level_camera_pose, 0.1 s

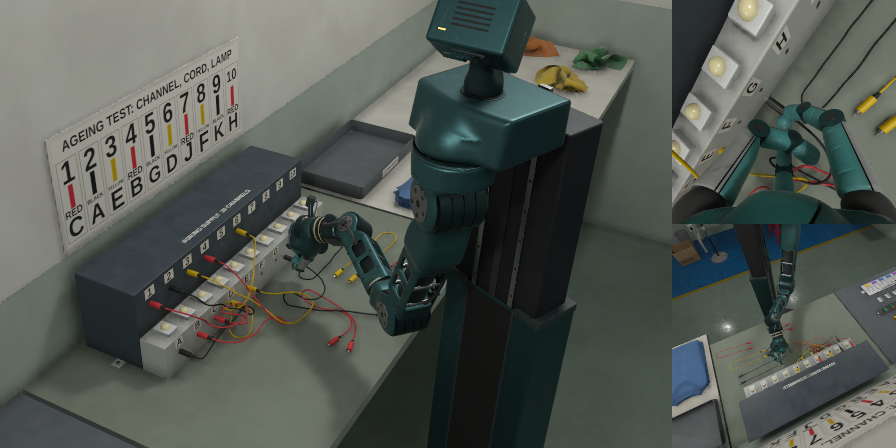R -66 1158 1672, -31 84 44, 84 46 -30, 13, tips 0 29 104, 7 4 149, -7 4 149. Base. Camera 2009, 1 53 84, 100 -3 0
R483790668469584544584546470013t500500500i500500500m500500500 B500500500

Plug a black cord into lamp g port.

R483790668471585543584544469000i491496494m509496494
